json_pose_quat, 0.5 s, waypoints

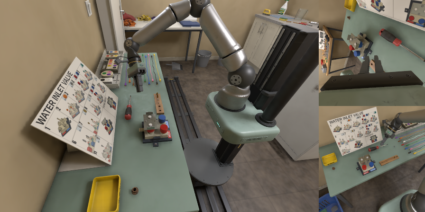R 523 -53 946, -11 66 -74, 50 -60 -62, 14. Base. Camera 515 555 1379, -11 -73 -67, -99 13 3
{"arm": {"position": [0.523, -0.053, 0.946], "rotation": [0.358, -0.895, -0.264, -0.043], "gripper": 0.014}, "base": [0.000, 0.000, 0.000]}

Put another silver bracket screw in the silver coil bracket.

{"arm": {"position": [0.530, -0.128, 0.934], "rotation": [0.158, -0.744, -0.637, -0.128]}, "base": [0.000, -0.001, 0.000]}
